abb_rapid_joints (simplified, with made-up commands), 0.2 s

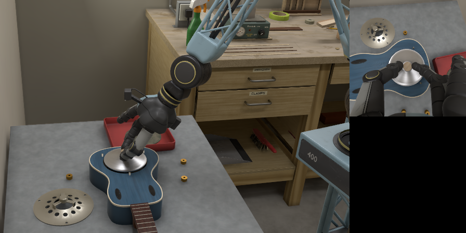R joints 38 20 10 133 25 -7 58, 593 -299 97, 48 -26 -84, -42 -91 5, 21, tips 0 -24 176, 30 114 166, 0 20 178, -30 108 169. Torso joints 507. Camera 1017 730 780, -42 -78 -46, -89 45 7
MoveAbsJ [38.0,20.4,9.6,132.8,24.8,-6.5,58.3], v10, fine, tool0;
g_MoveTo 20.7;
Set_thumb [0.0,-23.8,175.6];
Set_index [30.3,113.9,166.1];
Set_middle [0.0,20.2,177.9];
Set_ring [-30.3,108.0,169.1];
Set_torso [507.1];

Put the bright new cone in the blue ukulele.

MoveAbsJ [38.7,21.2,10.4,132.9,24.5,-7.4,58.5], v40, fine, tool0;
g_MoveTo 6.0;
Set_thumb [0.0,-20.7,174.8];
Set_index [30.3,113.8,166.2];
Set_middle [0.0,15.6,176.4];
Set_ring [-30.3,108.9,169.3];
